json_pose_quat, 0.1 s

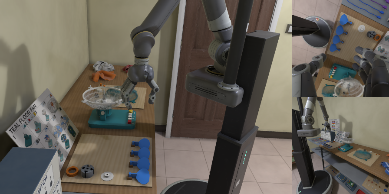R 229 400 314, 0 0 -100, 49 87 0, 85, tips 0 -55 176, 30 53 178, 0 53 179, -30 53 178. Base. Camera -451 1151 805, 59 -69 -42, -74 -67 6
{"arm": {"position": [0.229, 0.400, 0.314], "rotation": [0.000, -0.254, -0.967, 0.001], "gripper": 0.085, "thumb": [0.000, -0.055, 0.176], "index": [0.030, 0.053, 0.178], "middle": [0.000, 0.053, 0.179], "ring": [-0.030, 0.053, 0.178]}, "base": [0.000, 0.000, 0.000]}

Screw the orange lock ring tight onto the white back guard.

{"arm": {"rotation": [0.001, -0.254, -0.967, 0.000], "gripper": 0.086, "index": [0.030, 0.054, 0.178], "middle": [0.000, 0.053, 0.178]}, "base": [0.007, 0.000, 0.109]}
